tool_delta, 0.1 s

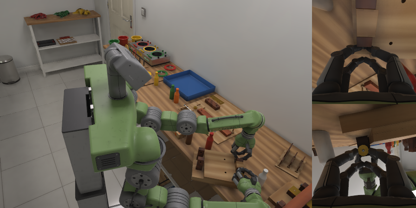R 452 878 656, 14 34 93, -97 -15 20, 21, tips 18 -20 146, 18 17 146, -18 6 144, -18 -6 144. L 472 892 775, -1 100 0, -98 -1 19, 6, tips 18 11 144, 18 -11 145, -18 -4 146, -18 5 145. Base. Camera 961, 2 59 80, 100 -4 0

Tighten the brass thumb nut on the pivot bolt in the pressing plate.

R503491501482500550484t500511496i500484494m500488494r500512494 L500499500500500500494t501462469i500552451m500552442r500448444 B500500500
